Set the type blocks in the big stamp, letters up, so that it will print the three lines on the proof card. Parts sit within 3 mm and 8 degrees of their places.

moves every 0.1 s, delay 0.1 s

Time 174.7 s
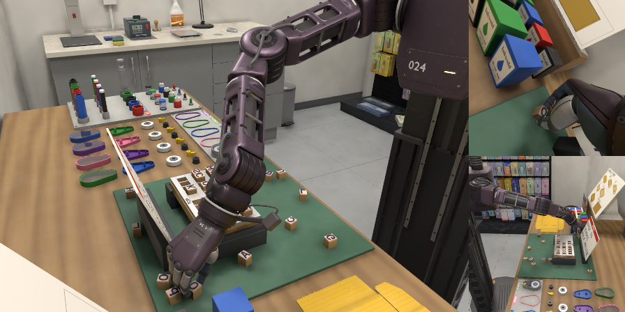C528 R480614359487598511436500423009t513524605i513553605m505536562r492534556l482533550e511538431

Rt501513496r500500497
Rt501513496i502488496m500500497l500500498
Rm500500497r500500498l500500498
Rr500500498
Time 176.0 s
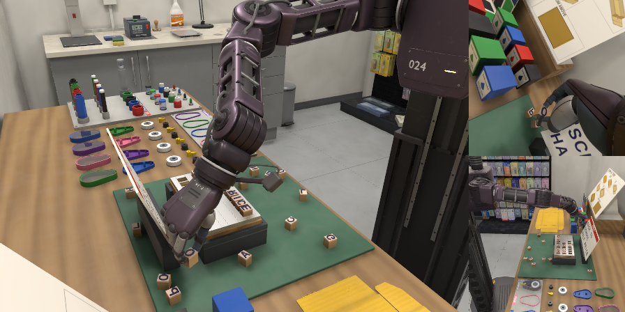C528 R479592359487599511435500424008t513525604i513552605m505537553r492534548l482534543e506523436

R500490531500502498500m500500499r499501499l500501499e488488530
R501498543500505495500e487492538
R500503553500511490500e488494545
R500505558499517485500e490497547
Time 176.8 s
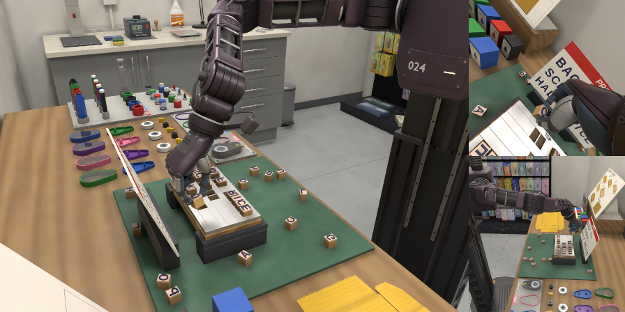C528 R479591394517598506417517447008t513525604i513552605m506537552r491535547l482535542e500520469

R501504515499507495500
R501504507499503497500
R501502502500501499500
hold
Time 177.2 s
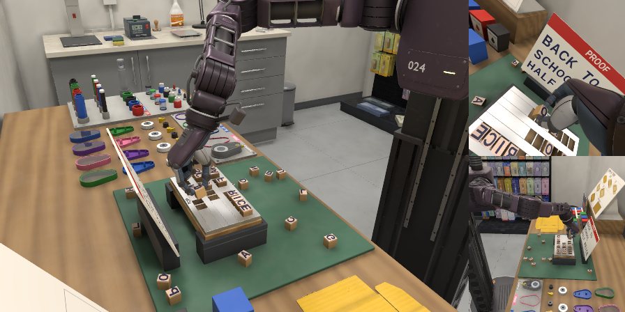C528 R479593400524597502414522455008t513525604i513552605m506537552r491535547l482535542e500521473

hold
hold
hold
R501500499500500501500
R500501499
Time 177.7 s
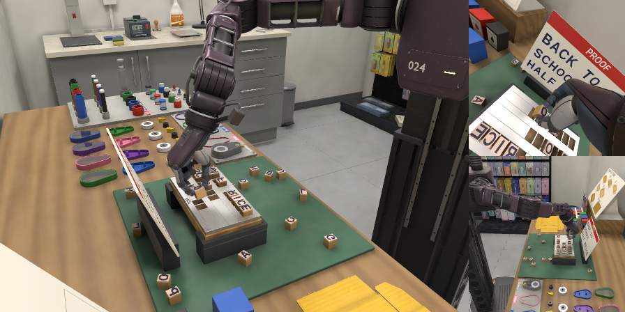C528 R479593400524597502413522455008t513525604i513552605m506537552r491535547l482535542e500521472

R501505499
R502509500
R503510499
R504508499
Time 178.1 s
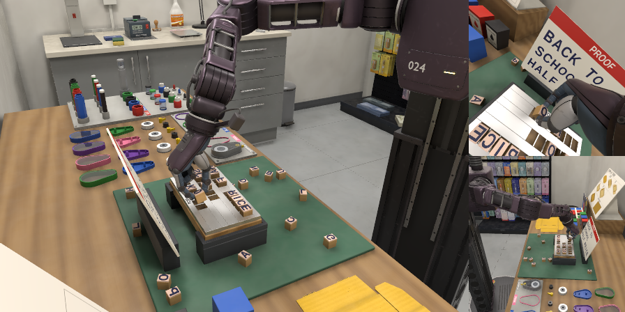C528 R479596399524597502413522455008t513525604i513552605m506537552r491535547l482535542e500523471

R503505499
R502504500
R498502501
R497501502500501502500
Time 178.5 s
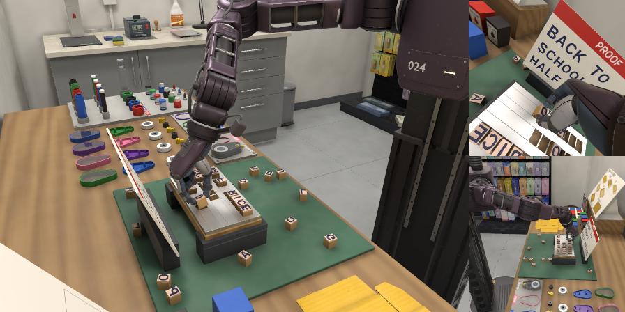C528 R480598399524597502413522455008t513525604i513552605m506537552r491535547l482535542e500524471

R500501500504501510500
R505502498508500519500e500499486
R508503496510500523500t502513496i501490497r500501500e500500479
R508504496509500521500e500501479
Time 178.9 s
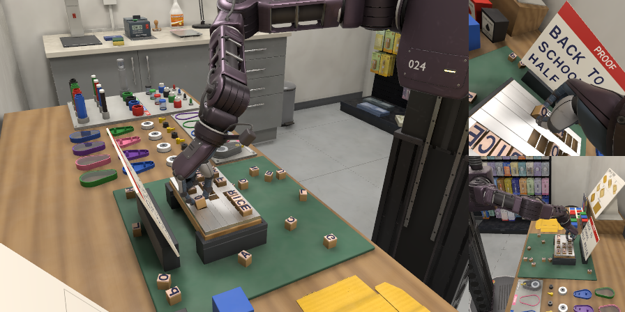C528 R480599399504599511410508457008t513524604i513552605m506537552r491535547l482535542e500524466

R506504497505500514500
R503501499502500506500
R502500500
hold
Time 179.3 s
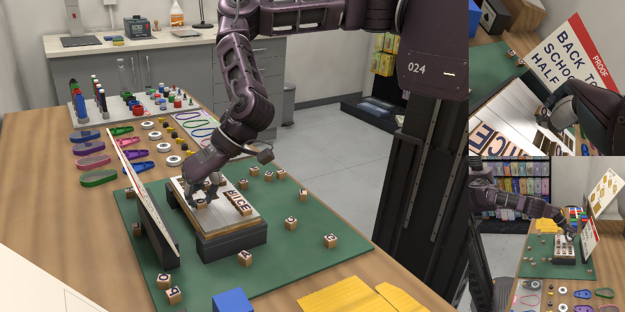C528 R480600399492598515410499457008t513525604i513553605m506537552r491536547l482535542e500525463

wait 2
Rt501506499i501494499
Rt500499500i500499500
Rt500498500i500502500
Rt500497500i500503500
hold
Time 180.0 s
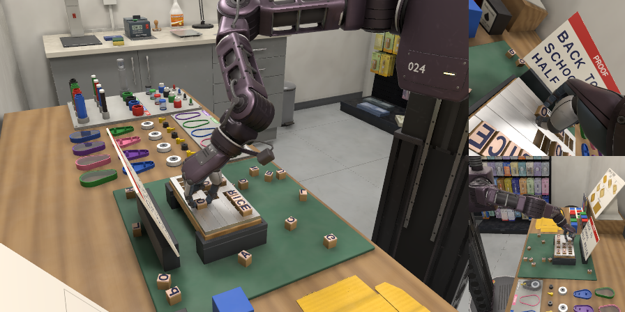C528 R480600399492598515410499457011t513523604i513555605m506537552r491536547l482535542e500525462

hold
Ri500502500m500499502r500500501l500499501
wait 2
Ri500501500m500500504r500499503l501499503
Rr500498502
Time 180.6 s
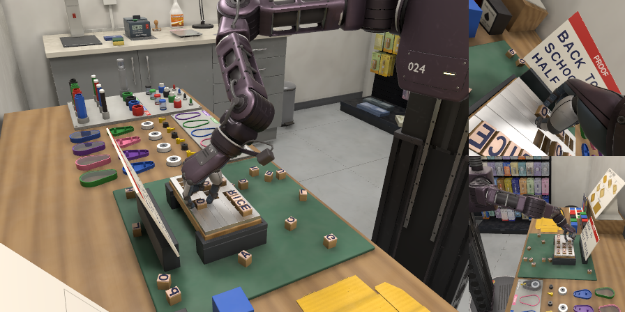C528 R480600399492598515410499457013t513522604i513558605m506536555r492535549l482534544e500525462

Rr500499502
Rr500500501l500500501
R501498500
R501491500
R502484499t500499500m500500502r500500502l500500501
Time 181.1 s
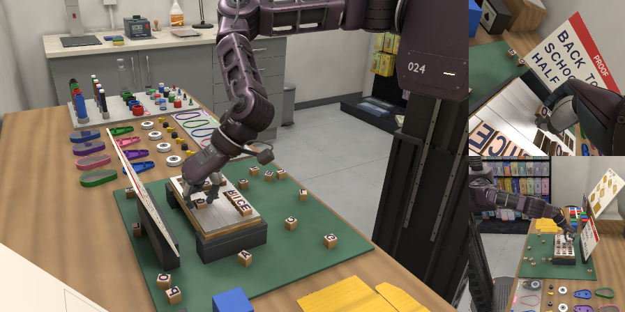C528 R480600399492598516410499457013t513522604i513558605m506537558r492535551l482534546e500524463

R503477496500500498500
R505474491499500496500m500499503l500500501
R505480481499500495500m500500502r500500502l500500501
R504490471499500495500m500500502l500500501
